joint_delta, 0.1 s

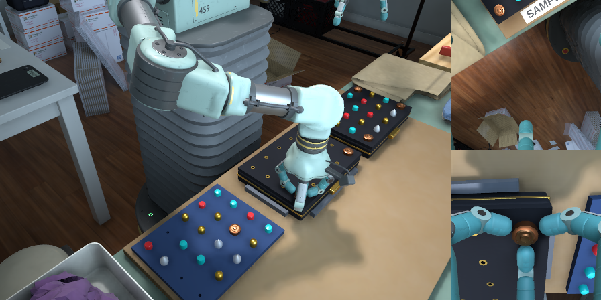R joints 85 31 -104 88 -120 87 -26, 535 -169 64, 0 -1 -100, -52 -85 1, 30, tips 0 -23 132, 20 11 132, -20 11 132. L joints 104 65 -80 131 -117 129 -67, 343 296 304, 0 0 -100, 0 -100 0, 142, tips 0 82 147, 71 -41 147, -71 -41 147. Torso joints 340. Base. Camera 796 -679 661, -53 55 -64, 72 70 1

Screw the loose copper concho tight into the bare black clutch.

R531492448501543454111499t500500500i500500500m500500500 B500500500
